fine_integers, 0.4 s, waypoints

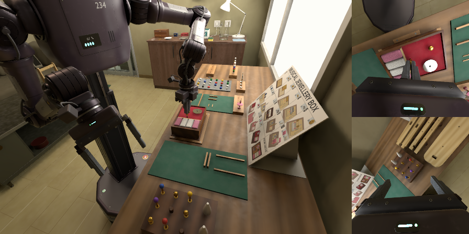R 439 -182 230, 56 7 -82, -36 -88 -32, 110. L 326 234 97, 0 0 -100, 2 100 0, 3. Base. Camera 738 -291 550, -55 59 -59, 76 65 -5
43911,-18151,23040,-27397,6613,-8193,11000,32609,23383,9737,-386,-31366,-32,287,0,0,0

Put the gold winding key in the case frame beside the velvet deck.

43927,-18163,23030,-27398,6611,-8198,11000,32737,23388,8921,-392,-31402,-42,0,-4,5,4
